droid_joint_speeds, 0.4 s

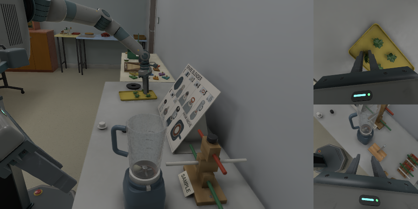R joints 104 80 -113 124 -85 52 -16, 512 -345 274, 28 41 -87, 83 -56 0, 44. L joints 66 77 -108 65 -71 46 -31, 456 751 18, 10 -2 -99, -21 -98 0, 20. Torso joints 788. Base. Camera 709 -596 550, -12 90 -42, 99 15 6

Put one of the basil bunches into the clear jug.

[0.00, 0.00, 0.00, 0.00, 0.00, 0.00, 0.00, 0.65, 0.20, 0.12, 0.02, 0.31, -0.29, 0.15, 0.31, 0.86, 0.000, 0.000, 0.000, 0.000]
